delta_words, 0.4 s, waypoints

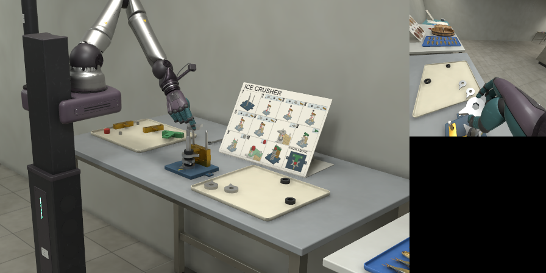R -41 623 2140, 45 89 1, 4 -1 -100, 26, tips 15 18 124, 15 74 125, 6 45 63, -10 43 56, -22 42 51. Base. Camera 813, 0 30 95, 100 0 0

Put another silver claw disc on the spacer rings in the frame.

R left 23 down 1 away 37 ccw 1 close 15t503517497i503484497m500500500r500500500l500500500 B500500500
